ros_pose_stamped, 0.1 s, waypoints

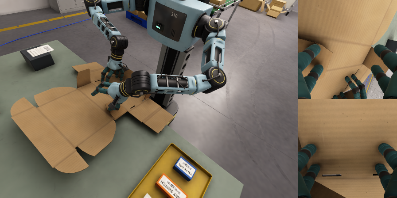R 440 -92 815, 28 0 -96, 96 2 28, 93, tips 19 -54 131, 19 55 131, -19 55 131, -19 -55 131. L 603 56 905, 26 -64 -72, 27 -66 70, 80, tips 19 48 131, 19 -48 131, -19 -49 131, -19 49 131. Base. Camera 833 415 1404, -56 -33 -76, -64 76 13
right_pose: {position: {x: 0.4398, y: -0.0917, z: 0.8149}, orientation: {x: 0.691, y: 0.708, z: 0.101, w: 0.100}}
right_gripper: {position: 0.0932}
right_thumb: {thumb_x: 0.0187, thumb_y: -0.0544, thumb_z: 0.1310}
right_index: {index_x: 0.0186, index_y: 0.0549, index_z: 0.1315}
right_middle: {middle_x: -0.0186, middle_y: 0.0551, middle_z: 0.1313}
right_ring: {ring_x: -0.0186, ring_y: -0.0549, ring_z: 0.1308}
left_pose: {position: {x: 0.6029, y: 0.0562, z: 0.9050}, orientation: {x: 0.909, y: 0.179, z: 0.072, w: 0.369}}
left_gripper: {position: 0.0803}
left_thumb: {thumb_x: 0.0190, thumb_y: 0.0480, thumb_z: 0.1315}
left_index: {index_x: 0.0186, index_y: -0.0485, index_z: 0.1311}
left_middle: {middle_x: -0.0186, middle_y: -0.0488, middle_z: 0.1311}
left_ring: {ring_x: -0.0186, ring_y: 0.0486, ring_z: 0.1313}
base: {forward: 0.0000, left: 0.0000, turn_left: 0.000}

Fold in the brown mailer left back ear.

right_pose: {position: {x: 0.4420, y: -0.0929, z: 0.8067}, orientation: {x: 0.692, y: 0.708, z: 0.099, w: 0.099}}
right_gripper: {position: 0.0934}
right_thumb: {thumb_x: 0.0188, thumb_y: -0.0539, thumb_z: 0.1312}
right_index: {index_x: 0.0186, index_y: 0.0549, index_z: 0.1317}
right_middle: {middle_x: -0.0186, middle_y: 0.0549, middle_z: 0.1316}
right_ring: {ring_x: -0.0186, ring_y: -0.0545, ring_z: 0.1312}
left_pose: {position: {x: 0.6032, y: 0.0592, z: 0.9061}, orientation: {x: 0.908, y: 0.178, z: 0.071, w: 0.372}}
left_gripper: {position: 0.0765}
left_thumb: {thumb_x: 0.0190, thumb_y: 0.0426, thumb_z: 0.1315}
left_index: {index_x: 0.0186, index_y: -0.0425, index_z: 0.1311}
left_middle: {middle_x: -0.0186, middle_y: -0.0426, middle_z: 0.1311}
left_ring: {ring_x: -0.0186, ring_y: 0.0432, ring_z: 0.1312}
base: {forward: -0.0001, left: 0.0004, turn_left: 0.000}
